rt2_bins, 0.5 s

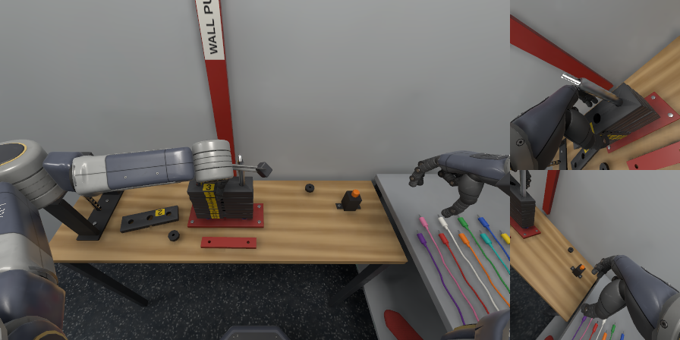R 374 -366 1050, 0 1 -100, 97 26 0, 63, tips 15 8 124, 24 86 126, 7 86 126, -10 40 66, -22 39 59. L 495 95 939, 1 17 -99, -100 -1 -1, 69, tips 15 -4 125, 24 -88 125, 6 -89 125, -10 -40 63, -22 -39 57. Base. Head 0 48. Camera 112 -1 1417, 67 0 -74, 0 -100 0

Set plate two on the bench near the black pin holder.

0 128 128 128 128 128 128 87 128 128 128 128 128 128 128 128 128 128 128 128 128 128 128 98 128 150 125 128 131 73 128 128 128 128 128 128 128 128 128 128 128 129 128 128 130 128 128 128 128 128
